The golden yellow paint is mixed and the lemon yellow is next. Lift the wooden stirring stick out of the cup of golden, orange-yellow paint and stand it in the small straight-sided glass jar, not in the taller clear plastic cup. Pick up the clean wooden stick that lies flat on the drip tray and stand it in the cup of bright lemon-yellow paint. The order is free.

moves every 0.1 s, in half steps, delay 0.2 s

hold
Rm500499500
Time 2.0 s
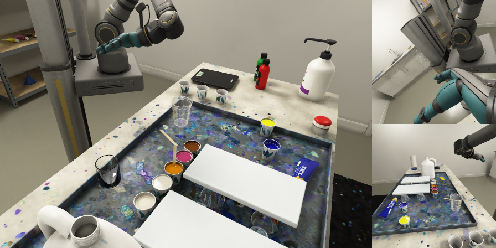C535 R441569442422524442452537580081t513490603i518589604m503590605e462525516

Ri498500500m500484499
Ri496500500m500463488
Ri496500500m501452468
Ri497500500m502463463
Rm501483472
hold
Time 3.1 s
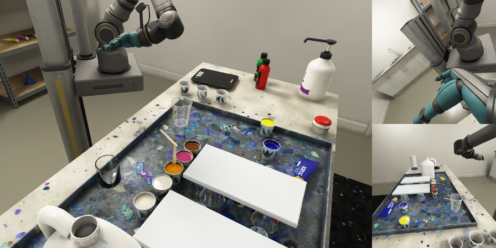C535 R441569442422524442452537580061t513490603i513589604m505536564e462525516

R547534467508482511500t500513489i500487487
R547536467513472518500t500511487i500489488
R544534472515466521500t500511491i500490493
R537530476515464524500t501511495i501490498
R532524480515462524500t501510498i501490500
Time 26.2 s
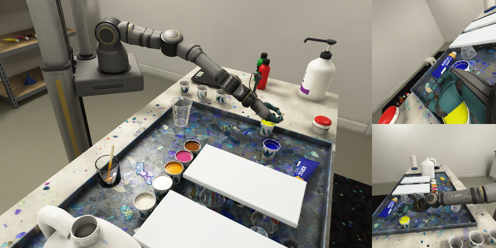C535 R592623442595532507500523403001t515529590i516547591m506537553e490585514

hold
hold
R499500498
hold
hold
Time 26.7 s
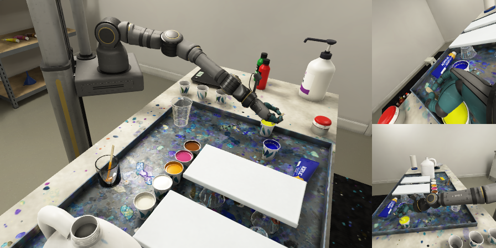C535 R592623442595532507499523403001t515529590i516547591m506537553e490585514

hold
R500500500t500503499
R500502500t500501500i500499500
Rt500499500i500501500
R497498500t500499500i500502500
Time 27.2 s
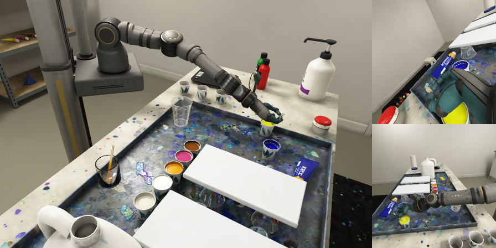C535 R592623442595532507499523403001t515529590i516547591m506537553e489585514

R497494500t500497500i500503500
R497490500t500493501i499508500m500499503
R494484499t499490500i498512500m500499506
R488476496t499492501m500499506
R479460495t499495500m500500505
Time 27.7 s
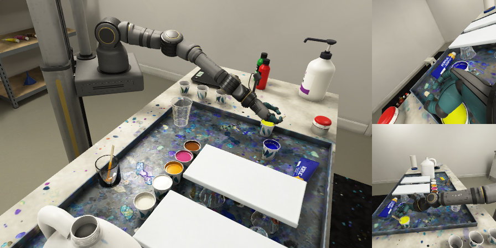C535 R592623442595532507499523403008t515524591i516552591m506537555e490585514

R475442493m499501504
R473424492
R475414493
R482414495
R488422496
